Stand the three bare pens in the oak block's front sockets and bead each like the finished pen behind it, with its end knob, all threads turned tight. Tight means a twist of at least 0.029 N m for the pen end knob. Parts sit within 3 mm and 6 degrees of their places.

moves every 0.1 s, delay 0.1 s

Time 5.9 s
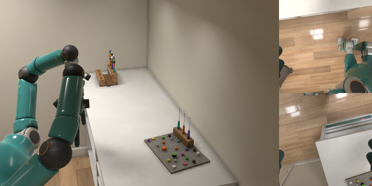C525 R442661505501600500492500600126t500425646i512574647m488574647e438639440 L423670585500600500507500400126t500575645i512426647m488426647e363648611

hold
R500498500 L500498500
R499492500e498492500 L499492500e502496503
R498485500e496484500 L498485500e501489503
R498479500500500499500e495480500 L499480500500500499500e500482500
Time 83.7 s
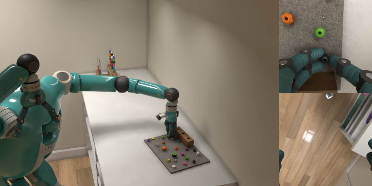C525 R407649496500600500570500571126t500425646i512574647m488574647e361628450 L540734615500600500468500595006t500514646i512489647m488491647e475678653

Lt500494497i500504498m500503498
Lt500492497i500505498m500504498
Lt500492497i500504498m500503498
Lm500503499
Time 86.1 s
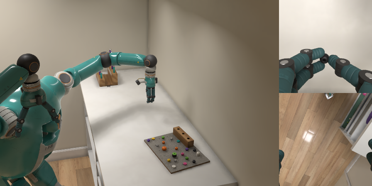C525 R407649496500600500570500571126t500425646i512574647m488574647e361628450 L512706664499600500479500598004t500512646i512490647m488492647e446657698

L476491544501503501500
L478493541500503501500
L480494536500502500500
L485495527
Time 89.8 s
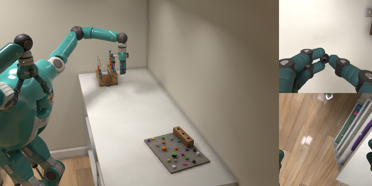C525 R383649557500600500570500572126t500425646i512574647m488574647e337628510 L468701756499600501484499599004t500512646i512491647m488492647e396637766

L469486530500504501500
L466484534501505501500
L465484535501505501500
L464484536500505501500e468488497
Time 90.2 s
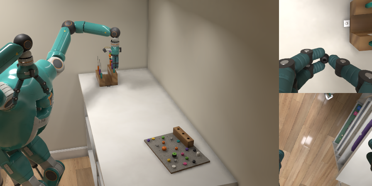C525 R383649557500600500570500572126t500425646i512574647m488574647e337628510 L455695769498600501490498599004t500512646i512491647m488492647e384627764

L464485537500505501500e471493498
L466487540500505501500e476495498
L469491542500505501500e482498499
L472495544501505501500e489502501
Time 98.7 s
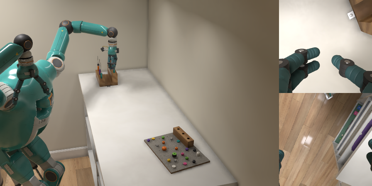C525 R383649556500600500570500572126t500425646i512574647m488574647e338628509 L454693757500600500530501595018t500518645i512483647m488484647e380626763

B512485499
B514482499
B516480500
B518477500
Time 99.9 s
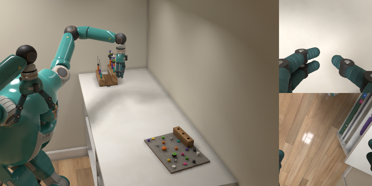C525 R398649518500600500570500572126t500425646i512574647m488574647e353628471 L470693719500600500531500595018t500518645i512483647m488484647e396626725

B530462499
B531462499
B532461499
B532460499
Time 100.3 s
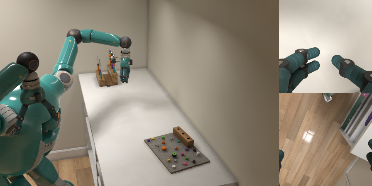C525 R406649498500600500570500571126t500425646i512574647m488574647e361628452 L479693699500600500531500595018t500518645i512483647m488484647e405626705

B531461500
B531462500
B531462499
B530462499
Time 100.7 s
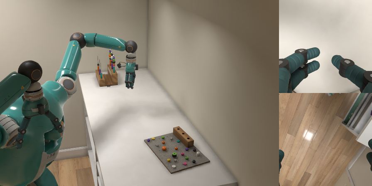C525 R414649477500600500570500571126t500425646i512574647m488574647e369628431 L487693678500600500531500595018t500518645i512483647m488484647e413626685

B529463499
B528465499
B527466499
B526468500
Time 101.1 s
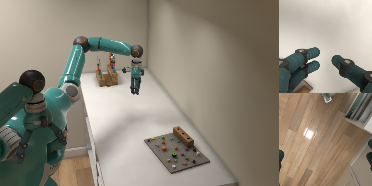C525 R422649457500600500570500571126t500425646i512574647m488574647e376628412 L495693658500600500531500595018t500518645i512483647m488484647e422626665

B525470500
B523472499
B521474499
B519476500
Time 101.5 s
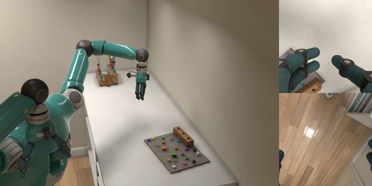C525 R429649441500600500571500571126t500425646i512574647m488574647e383628396 L502693642499600500532500595018t500518645i512483647m488484647e428626649

B517478500
B515481500
B513484499
B511487499
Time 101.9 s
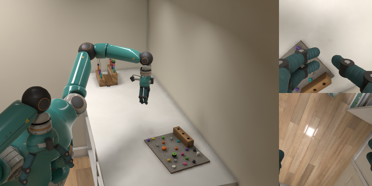C525 R433649430500600500571500571126t500425646i512574647m488574647e387628384 L507693630499600500532500595018t500518645i512483647m488484647e433626637

B508490500
B506493500
B503496500
hold
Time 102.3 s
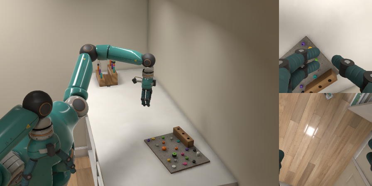C525 R435649424500600500571500571126t500425646i512574647m488574647e389628379 L509693625499600500532500595018t500518645i512483647m488484647e435626632

hold
hold
hold
hold
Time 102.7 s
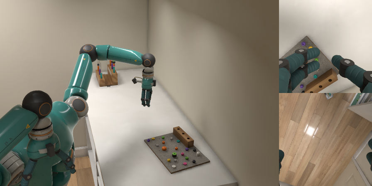C525 R435649424500600500571500571126t500425646i512574647m488574647e389628378 L509693625500600500532500595018t500518645i512483647m488484647e435626631

L508504494500502500500
L516508488500504500500
L525513481500507500500
L532515476500509500500
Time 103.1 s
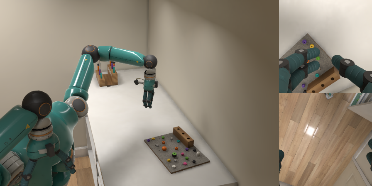C525 R435649424500600500571500571126t500425646i512574647m488574647e389628378 L513695622499600500535500594018t500518645i512483647m488484647e439628632

L536518472500510500500
L538518471500510500500
L538519471500510500500
L538519471500510500500
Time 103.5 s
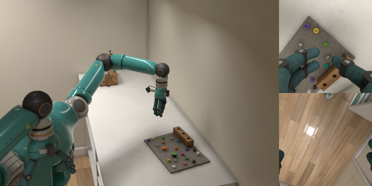C525 R435649424500600500571500571126t500425646i512574647m488574647e389628378 L528702611499600500548500588018t500518645i512483647m488484647e457641632

L538519471500510500500
L538519470500510499500e540532478
L538519470500511499500e538526473
L538519470500511500500
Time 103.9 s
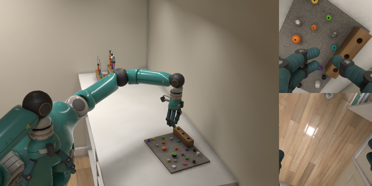C525 R435649424500600500571500571126t500425646i512574647m488574647e389628378 L545710598499600500561501579018t500518645i512483647m488484647e476658626

L538520470500510500500
L537520471500510499500
L530523477500509499500
L522527483500506499500
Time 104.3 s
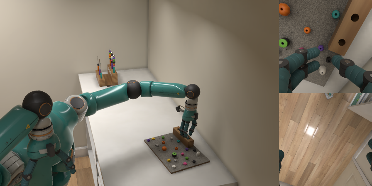C525 R435649424500600500571500571126t500425646i512574647m488574647e389628378 L562718585499600500573501568018t500518645i512483647m488484647e492668610

L513525491500503499500
L506518497
L501510500
hold
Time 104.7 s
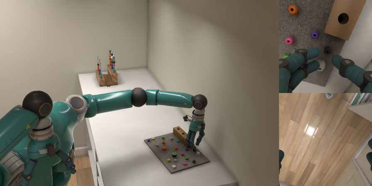C525 R435649424500600500571500571126t500425646i512574647m488574647e389628378 L569728580500600500577500564018t500518645i512483647m488484647e497673602

hold
L500500500
L500501501
L501506503
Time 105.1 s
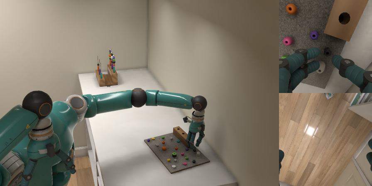C525 R435649424500600500571500571126t500425646i512574647m488574647e389628378 L569729580500600500577500564018t500518645i512483647m488484647e497673602

L503510505500501501500
L502513503
L501513500
L500509500
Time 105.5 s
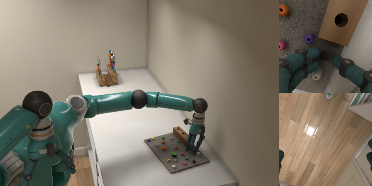C525 R435649424500600500571500571126t500425646i512574647m488574647e389628378 L569734581499600500578501563018t500518645i512483647m488484647e498675601

hold
Lt500496500i500505499m500504500
Li500506499m500505500
Lt500495500m500505500
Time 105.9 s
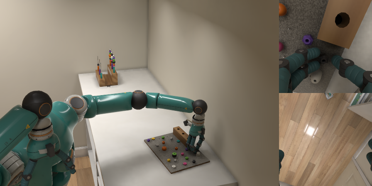C525 R435649424500600500571500571126t500425646i512574647m488574647e389628378 L570735581500600500578500563015t500517645i512485647m488485647e498676601

L499501500500500500500t500495500i500505500m500505500
Lt500494500i500504501m500505500
Lt500494500i500504501m500505500
Lt500498499i500501499m500501499
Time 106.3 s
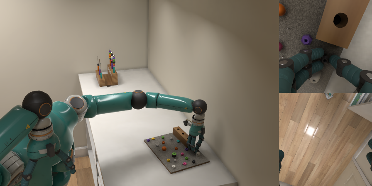C525 R435649424500600500571500571126t500425646i512574647m488574647e389628378 L570734581500600500578500563007t500514646i512490647m488490647e497676601

Lt500495497i500503498m500503498
Lt500493497i500504498m500504498
Lt500493497i500504498
hold
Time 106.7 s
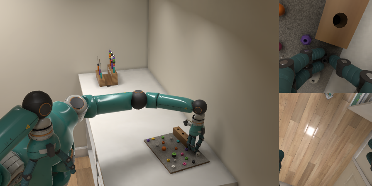C525 R435649424500600500571500571126t500425646i512574647m488574647e389628378 L569735581500600500578500563006t500513646i512491647m488491646e497676601

hold
L500501500
hold
L500496500
L500488500
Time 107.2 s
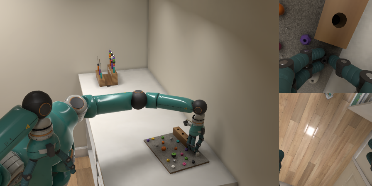C525 R435649424500600500571500571126t500425646i512574647m488574647e389628378 L569735581500600500578500563005t500513645i512490646m488491647e497676601

L501476500
L500465500
L496461506500499500500
L489462516500498500500
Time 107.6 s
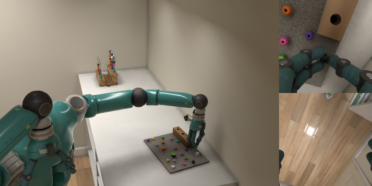C525 R435649424500600500571500571126t500425646i512574647m488574647e389628378 L569725582500600500578500563005t500513645i512490646m488491647e498672601

L482470528500497500500
L477483537500497500500
L474492542500496500500
L473493543500496500500
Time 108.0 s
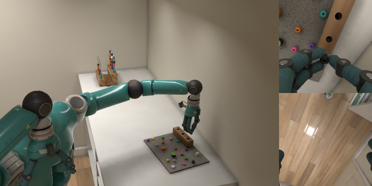C525 R435649424500600500571500571126t500425646i512574647m488574647e389628378 L562713593500600500575500566005t500513645i512490646m488491647e491665612

L473493543500496500500
L473493542499496500500
L473493542499495500500
L473493542500496500500
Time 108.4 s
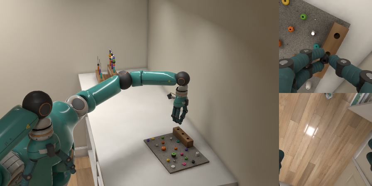C525 R435649424500600500571500571126t500425646i512574647m488574647e389628378 L550710611500600500571500571005t500513645i512490646m488491647e477659626

L473494542500496500500
L473494543500496500500
L475494540500496500500
L477494536500496500500
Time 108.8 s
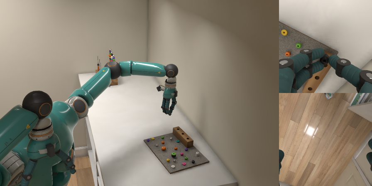C525 R435649424500600500571500571126t500425646i512574647m488574647e389628378 L538708630500600499566500575005t500513645i512490646m488491647e463647632

L481495529
L487496521500498500500
L492498513
hold
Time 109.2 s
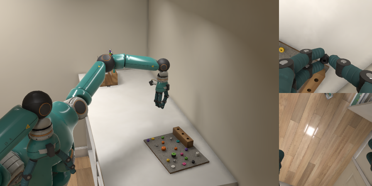C525 R435649424500600500571500571126t500425646i512574647m488574647e389628378 L529705643501600499562500578005t500513645i512490646m488491647e455640632

hold
hold
L500500500 B499501500
B497503500
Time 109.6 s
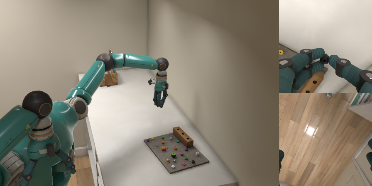C525 R435649424500600500571500571126t500425646i512574647m488574647e389628378 L528705644500600499562500579005t500513645i512490646m488491647e455639632

B495507500
B492510500
B489514500
B486517500
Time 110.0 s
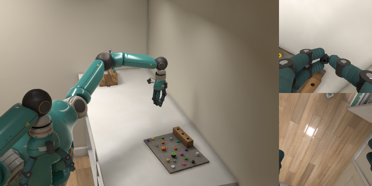C525 R434649428500600500571500571126t500425646i512574647m488574647e388628381 L527705648500600499562500579005t500513645i512490646m488491647e454639636

B484520500
B482523500
B480525500
B478527500
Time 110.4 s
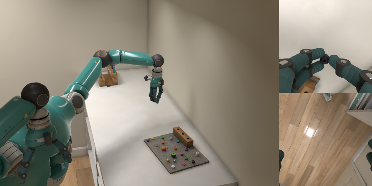C525 R429649439500600500571500571126t500425646i512574647m488574647e384628392 L522705659500600499562500579005t500513645i512490646m488491647e449639646

B476530500
B474533500
B472535500
Lt500495499i500505498m500505498 B471536500
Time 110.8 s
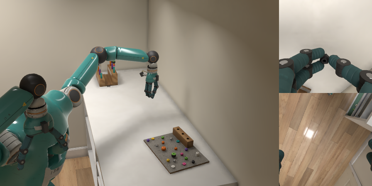C525 R423649455500600500571500571126t500425646i512574647m488574647e378628407 L516705675500600499562500579005t500513645i512490646m488491647e443639661

B470537500
L500500500 B470537501
B470538501
B469539500
